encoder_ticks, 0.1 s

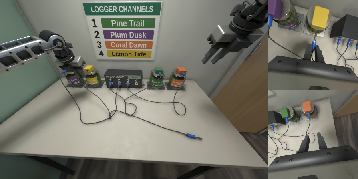R joints 113 55 -85 96 -90 94 40, 505 -281 1094, 40 0 -92, 2 -100 0, 28. L joints 93 56 -83 83 -100 80 29, 571 347 966, 37 1 -93, 2 -100 0, 13. Torso joints 345. Base. Camera 125 6 1230, 78 5 -63, 6 -100 0
3335,2678,1076,3146,1027,3117,2504,28,3109,2685,1099,2996,911,2961,2373,13,345,0,0,2048

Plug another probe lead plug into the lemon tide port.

3336,2679,1076,3146,1027,3117,2505,28,3108,2663,1102,2955,915,2956,2350,0,345,0,0,2048
